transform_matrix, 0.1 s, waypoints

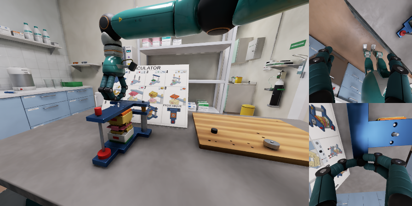R 586 -63 123, -2 2 -100, -77 64 3, 12, tips 0 -15 129, 12 13 130, -12 14 130. L 398 228 232, 0 0 -100, 0 -100 0, 126, tips 0 75 145, 12 -74 147, -12 -74 147. Base. Head -24 14. Camera 192 -38 208, 88 -39 -25, -41 -91 0
right matrix: -0.642 -0.766 -0.018 0.586 -0.767 0.642 0.023 -0.063 -0.006 0.028 -1.000 0.123; gripper: 0.012; thumb: 0.000 -0.015 0.129; index: 0.012 0.013 0.130; middle: -0.012 0.014 0.130
left matrix: 1.000 0.003 -0.002 0.398 0.003 -1.000 -0.002 0.228 -0.002 0.002 -1.000 0.232; gripper: 0.126; thumb: 0.000 0.075 0.145; index: 0.012 -0.074 0.147; middle: -0.012 -0.074 0.147
base: 0.000 0.000 0.000
head: -0.419 0.250

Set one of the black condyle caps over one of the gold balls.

right matrix: -0.638 -0.770 -0.018 0.586 -0.770 0.637 0.021 -0.063 -0.005 0.027 -1.000 0.123; gripper: 0.017; thumb: 0.000 -0.019 0.129; index: 0.012 0.016 0.130; middle: -0.012 0.017 0.130
left matrix: 1.000 0.001 0.001 0.398 0.001 -1.000 0.000 0.227 0.001 0.000 -1.000 0.232
head: -0.428 0.249
